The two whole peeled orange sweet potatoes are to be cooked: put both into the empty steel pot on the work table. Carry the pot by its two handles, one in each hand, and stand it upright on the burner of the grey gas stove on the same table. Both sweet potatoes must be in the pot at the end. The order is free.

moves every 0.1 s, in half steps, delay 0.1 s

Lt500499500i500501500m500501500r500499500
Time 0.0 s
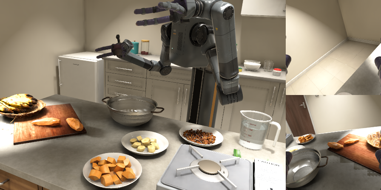C517 R453546609470507405406515531151t522413676i522587676m478587676r478413676e547587732 L506487461411507456460533586151t522588676i522412676m478412676r478588676e609575519

L494510504501502498500t500491500i500509500m500509500r500491500
L486526507501506494500t500488500i500512500m500512500r500488500
L475544511503512488500t500489500i500511500m500511500r500489500
L467558516504516486500t500492500i500511500m500511500r500489500
L459570517503518484500t500495500i500511500m500511500r500489500
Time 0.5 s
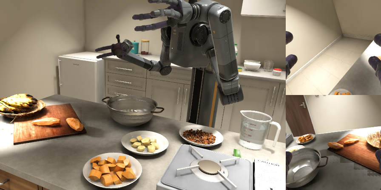C517 R453546609470507405406515531151t522413676i522587676m478587676r478413676e547587732 L501494463409513462468534588131t522575676i522425676m478425676r478575676e610575520

L454580519503520479500t500495500i500511500m500511500r500489500
L451584522504522477500t500494500i500511500m500511500r500489500e503496497
L451586522505522478500t500493500i500511500m500511500r500489500
L451586522505522478500t500492500i500511500m500511500r500489500
L451584522505522480500t500492500i500505500m500505500r500495500
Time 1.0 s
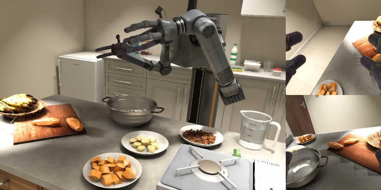C517 R453546609470507405406515531151t522413676i522587676m478587676r478413676e547587732 L488518469407532481493535593104t522565676i522442676m478442676r478558676e611574520

L453584522505522480500t500491500i500504500m500504500r500496500
L451584522505522478500t500491500e489486482
L451586522504522477500t500499500i500509500m500509500r500491500e481486478
L451586522503522479500t500488499i500525497m500525497r500475497e479484478
L451584522505520480500t500499500i500503500m500503500r500497500e473482477
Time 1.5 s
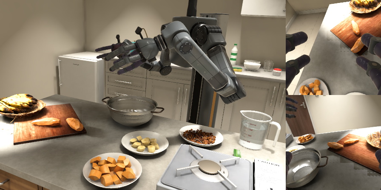C517 R453547609470507405406515531151t522413676i522587676m478587676r478413676e547587732 L475543476414551502520530593085t522555676i522450676m478450676r478550676e609570515

L451582522505520478500t500499500i500493500m500493500r500507500e467480476
L449584521505522478500e458482477
L449586521505522480500e449486481
L445584524503520479500e440490486
L442578526503520479500e430492490
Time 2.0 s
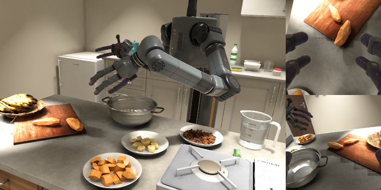C517 R453546609470507405406515531151t522413676i522587676m478587676r478413676e547587732 L461567483429567521544519588085t522553676i522448676m478448676r478552676e599566509

L436572530504520482500e418494496
L431568532504518482500e409494503
L425560534504516482500e402492508
L423552535503516484500e399486514
L430542534501514487500e407484517
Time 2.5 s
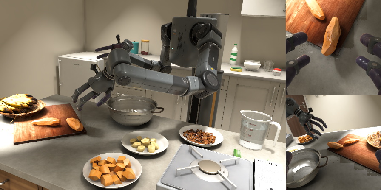C517 R453547609469507405406515531151t522413676i522587676m478587676r478413676e547587732 L442587492447577536562506578085t522553676i522448676m478448676r478552676e574563509

L438530529500510489500
L453520522499506493500
L466512517500504496500
L481508509499502497500
L492502503
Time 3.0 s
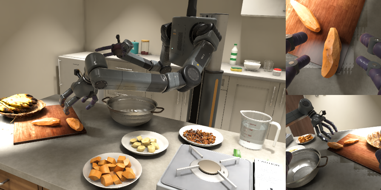C517 R453546609470507405406515531151t522413676i522587676m478587676r478413676e547587732 L429594499457581541569500572085t522553676i522448676m478448676r478552676e554558513

L500500500
hold
Lt500499500i500501500m500501500r500499500
L498508499500498500500t500495500i500505500m500505500r500495500
L495520502500494500500
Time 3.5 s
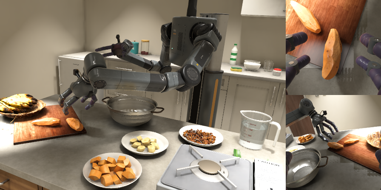C517 R453546609470507405406515531151t522413676i522587676m478587676r478413676e547587732 L428594499457581540569500573085t522552676i522448676m478448676r478552676e553558513

L492534503500490500500t500499500i500502500m500502500r500498500
L490544502500486500500t500492499i500512499m500512499r500488499
L488548503500486500500t500499500i500502500m500502500r500498500
L489548506500490500500t500493499i500510499m500510499r500490499
L490544507t500503500i500495500m500495500r500505500
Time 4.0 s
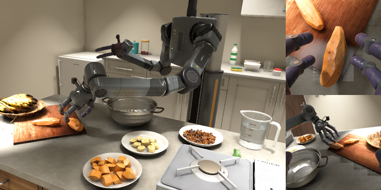C517 R453546609470507405406515531151t522413676i522587676m478587676r478413676e547587732 L426605500454581536561500579069t522545676i522457675m478457675r478543675e554561515

L491538505499498502500
L495528502i500494501m500494501r500506501
L499520502
L499510502
L499504502
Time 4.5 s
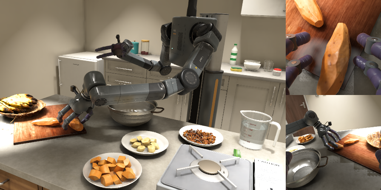C517 R453546609470507405406515531151t522413676i522587676m478587676r478413676e547587732 L424614501453581535559500580075t522547676i522453676m478453676r478547676e554564517

hold
Lt500495500i500505500m500505500r500495500
hold
Lt500495500i500505500m500505500r500495500
Lt500495500i500505500m500505500r500495500
Lt500495500i500505500m500505500r500495500
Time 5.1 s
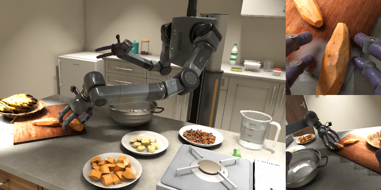C517 R453546609470507405406515531151t522413676i522587676m478587676r478413676e547587732 L424614501453581535559500580066t522543676i522457676m478457676r478543676e554564518

Lt500495500i500505500m500505500r500495500
Lt500495500i500505500m500505500r500495500
Lt500495500i500505500m500505500r500499500
Lt500495500i500506500m500506500
Lt500495500i500506500m500506500
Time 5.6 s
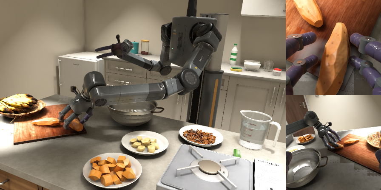C517 R453546609470507405406515531151t522413676i522587676m478587676r478413676e547587732 L424614501453581535559500580052t522535676i522464676m478464676r478537676e554564518

Lt500495500i500506500m500506500
Lt500495500i500506500m500506500
Lt500495500i500506500m500506500
Lt500495500i500506500m500506500
Lt500495500i500506500m500502500
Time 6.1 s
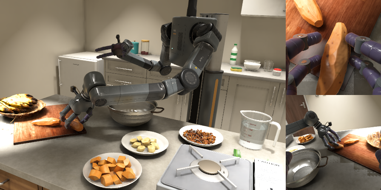C517 R453546609470507405406515531151t522413676i522587676m478587676r478413676e547587732 L424614501453581535559500580035t522527676i522473676m478472676r478538676e554564518

Lt500495500i500506499m500500499
Lt500501500i500506500
Li500505500
Li500505500
Li500505500
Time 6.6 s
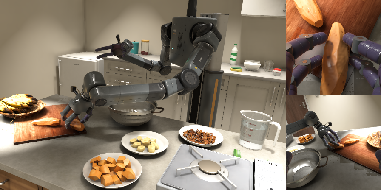C517 R453546609470507405406515531151t522413676i522587676m478587676r478413676e547587732 L424614501453581535559500580024t522525676i522481676m478473676r478538676e554564518

Li500505500
Li500505500
Li500505500
Li500505500
Li500505500
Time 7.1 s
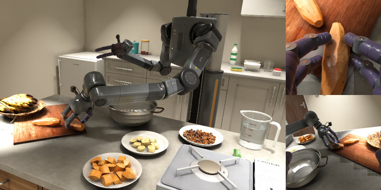C517 R453546609470507405406515531151t522413676i522587676m478587676r478413676e547587732 L424614501453581535559500580018t522526676i522488676m478473676r478538676e554564518

Lt500499500i500502499m500501500r500498499
Lt500486496i500518491m500519494r500479495
Lt500475490i500532480m500535485r500462487
Lt500474488i500535477m500537482r500459484
Li500527482m500539480r500455482
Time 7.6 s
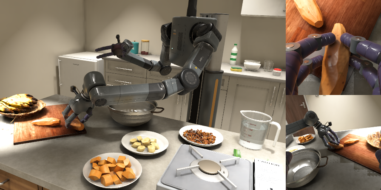C517 R453546609470507405406515531151t522413676i522587676m478587676r478413676e547587732 L424613501452581535559500580000t522517673i522499672m478477675r478537676e553564518

Lt500479489i500529480m500540479r500454480
hold
hold
L503484499i500528480m500539480e499502502
L503460499500498500500
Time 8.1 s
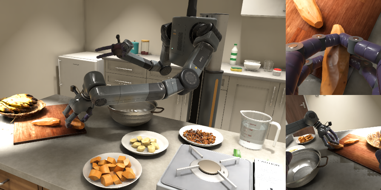C517 R453546609470507405406515531151t522413676i522587676m478587676r478413676e547587732 L424613501453581535559500580000t523515672i522502670m478478674r478536676e553564518

L503432499500494500500m500540479
L508416501499488497500
L515404507499480497500
L526404512499474497500e533496480
L546420521500470496500e552506482
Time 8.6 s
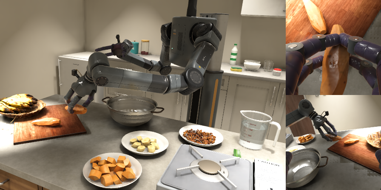C517 R453546609470507405406515531151t522413676i522587676m478587676r478413676e547587732 L426593501449581528549500587000t523515672i522502670m478478674r478536676e558562514

L566442530502466496500e573512480
L582466537502464496500e589514483
L593480542502466496500e594510486
L597490544501466494500e595504488
L598496544501466494500e592498491
